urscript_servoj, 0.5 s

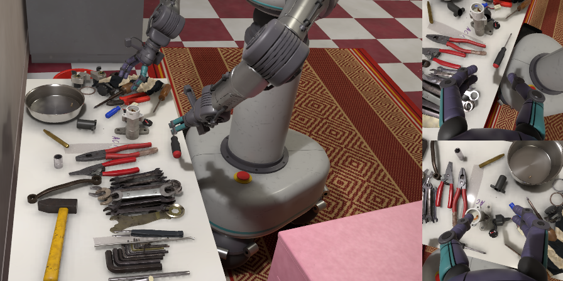R joints 51 31 88 106 -161 -66 163, 340 -51 137, 53 15 -84, 29 -96 1, 51, tips 0 -31 96, 8 31 97, -8 31 97. L joints 82 59 37 115 -61 2 26, 235 144 134, 18 -65 -74, -95 -31 4, 40, tips 0 26 96, 8 -25 97, -8 -25 97. Torso joints 16. Camera 475 1153 838, -24 -78 -58, -97 21 11
servoj([0.8935, 0.5342, 1.5292, 1.8426, -2.8153, -1.1568, 2.8442]) # right
rq_move(97) # right
set_thumb([0.000, -0.031, 0.096]) # right
set_index([0.008, 0.031, 0.097]) # right
set_middle([-0.008, 0.031, 0.097]) # right
servoj([1.4297, 1.0239, 0.6540, 2.0039, -1.0595, 0.0343, 0.4563]) # left
rq_move(134) # left
set_thumb([0.000, 0.026, 0.096]) # left
set_index([0.008, -0.025, 0.097]) # left
set_middle([-0.008, -0.025, 0.097]) # left
set_torso([0.016])

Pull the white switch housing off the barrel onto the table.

servoj([0.8502, 0.4153, 1.4771, 1.7937, -2.8249, -1.1845, 2.8543]) # right
rq_move(96) # right
set_thumb([0.000, -0.032, 0.096]) # right
set_index([0.008, 0.032, 0.097]) # right
set_middle([-0.008, 0.032, 0.097]) # right
servoj([1.8824, 1.1168, 0.1916, 2.1598, -0.8670, 0.1582, 0.4460]) # left
rq_move(132) # left
set_middle([-0.008, -0.026, 0.097]) # left
